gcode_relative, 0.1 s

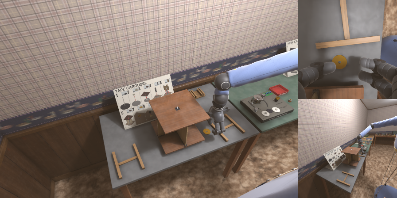R 669 -95 72, -1 0 -100, -100 -9 1, 48, tips 0 -36 165, 15 34 165, -15 34 164. Base. Camera 30 354 1017, 73 -6 -68, -16 -98 -8

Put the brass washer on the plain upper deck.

G91 G1 X0.3 Y0.2 Z-0.6 A0.0 B0.0 C0.0 S53.7
